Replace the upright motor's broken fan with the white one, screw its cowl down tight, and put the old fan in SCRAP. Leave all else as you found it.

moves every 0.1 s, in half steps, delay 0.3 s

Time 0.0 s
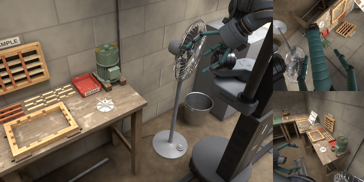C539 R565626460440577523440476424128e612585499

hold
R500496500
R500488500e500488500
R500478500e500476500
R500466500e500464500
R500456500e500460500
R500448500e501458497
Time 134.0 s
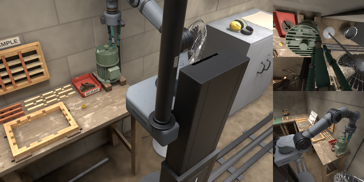C539 R462665561500600500488500599033e499580517

R498500501500400500488
R500500500500482500500
R500500500502570499500e501506497
R500500500500610500500
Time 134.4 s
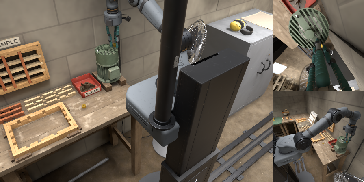C539 R462665561500600500418500557026e499579517

R500500500501618502494
R500500500501620502500
R500500500501618502500e503508501
R500500500498618501500
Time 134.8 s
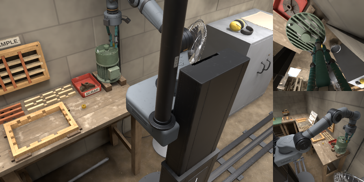C539 R462665562500600500472500596024e499579517

R500500500499618503500
R500500500501618502500
R500500500501618502500e504508500
R500500500501618502500
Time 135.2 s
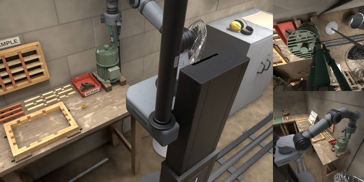C539 R462665562500600500558500581024e499581517

R500500500501618502500
R500500500501618502500
R500500500501618502500e506508499
R500500500501618502500
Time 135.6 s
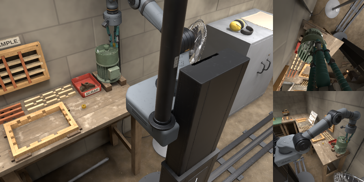C539 R462665562500600500600500505024e500582517

R500500500501618502500
R500500500501616502500
R500500500501618502500e504512500
R500500500501618502500
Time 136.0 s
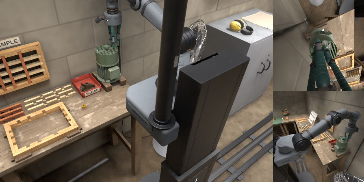C539 R462665561500600500566500425024e500583517

R500500500501618502500
R500500500501620502500
R500500500501618502509e503514501
R500500500501616502500
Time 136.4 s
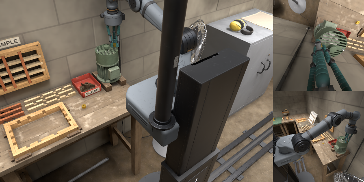C539 R462665561500600500483500401024e501585517

R500500500501610502500
R500500500498568501500
hold
R500500500500504500500
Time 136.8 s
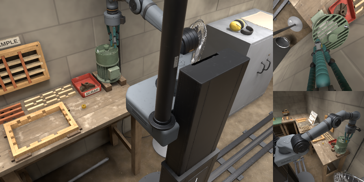C539 R462665561500600500413500450025e501588517

hold
hold
hold
R500500500500450500510
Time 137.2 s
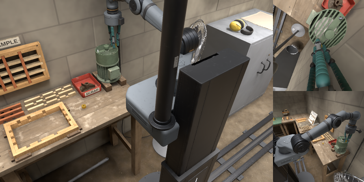C539 R462665561500600500408500460025e501588518

R500500500500400500508
R500500500500384500500e500492500
R500500500502382499500
R500500500502382499500
R499500498499382498500
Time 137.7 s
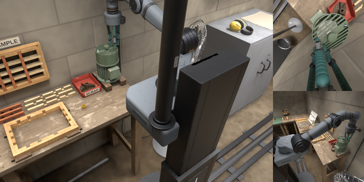C539 R462665562500600500438500422033e501586518

R500500500499384498500
R498500501500382500500e500496500
R500498500500382500500
R502500499500382500500
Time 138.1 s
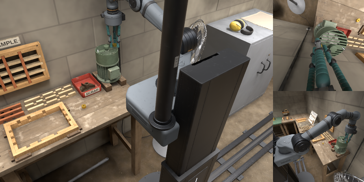C539 R462665561500600500523500403033e500584517

R500500500500382500500
R498500501502384499500
R500500500501382497500e496500500
R500500500499382498500
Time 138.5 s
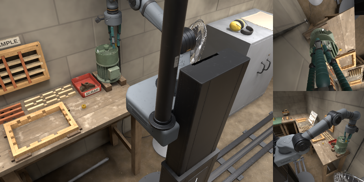C539 R462665561500600500590500457033e500582517

R500500500500384500500
R500500500500384500500
R500500500499384498500
R500500500499382498500
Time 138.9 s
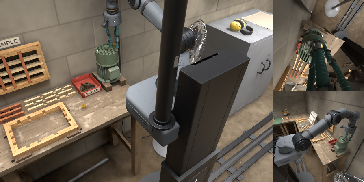C539 R462665561500600500590500544033e500581517

R500500500499380498500e501500497
R500500500502382499500
R500500500500384500500
R500500500499382498496
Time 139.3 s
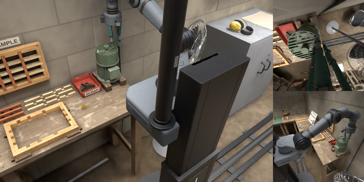C539 R462665561500600500521500598033e499580517

R500500500499382498500
R500500500500400500488
R500500500500484500500e504504498
R500500500500570500500
